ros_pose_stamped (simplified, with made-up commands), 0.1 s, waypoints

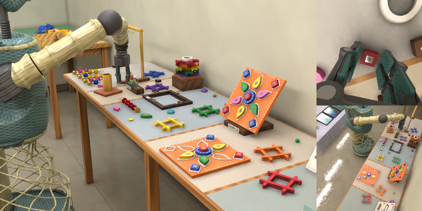R 583 364 825, 0 0 -100, 94 -35 0, 40. Base. Camera 504 -1968 1487, 11 93 -34, 99 -13 -3
pose: {position: {x: 0.5834, y: 0.3644, z: 0.8251}, orientation: {x: 0.821, y: 0.571, z: -0.003, w: 0.000}}
gripper: {position: 0.0399}
base: {forward: 0.0000, left: 0.0000, turn_left: 0.000}

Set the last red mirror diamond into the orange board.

pose: {position: {x: 0.5835, y: 0.3643, z: 0.8252}, orientation: {x: 0.821, y: 0.571, z: -0.003, w: 0.000}}
gripper: {position: 0.0199}
